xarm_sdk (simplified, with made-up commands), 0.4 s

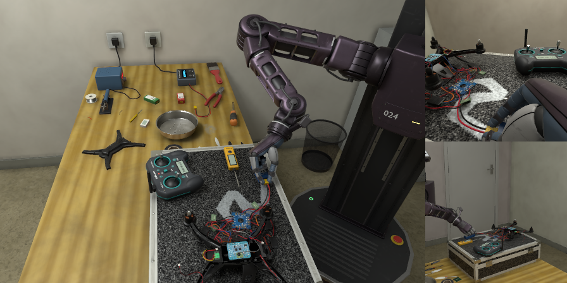R 465 -222 797, 48 48 -73, 70 -71 0, 0, tips 12 30 104, 14 48 105, 6 38 52, -9 33 48, -18 35 42. Camera 988 -28 1345, -65 -44 -62, -58 81 3
arm.set_servo_cartesian([465.3, -221.6, 796.8, 179.9, -42.9, 44.9])
arm.set_gripper_position(1)
arm.move_thumb(12.4, 30.1, 103.9)
arm.move_index(13.5, 47.6, 105.4)
arm.move_middle(5.7, 38.1, 52.4)
arm.move_ring(-8.8, 33.2, 47.8)
arm.move_little(-17.8, 34.5, 42.0)

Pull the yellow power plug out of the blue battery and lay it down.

arm.set_servo_cartesian([466.0, -221.0, 789.3, 181.3, -45.5, 43.8])
arm.set_gripper_position(4)
arm.move_thumb(17.5, 62.1, 85.9)
arm.move_index(17.7, 26.0, 95.2)
arm.move_middle(5.6, 38.1, 52.0)
arm.move_ring(-8.6, 34.2, 60.5)
arm.move_little(-17.7, 34.0, 43.3)
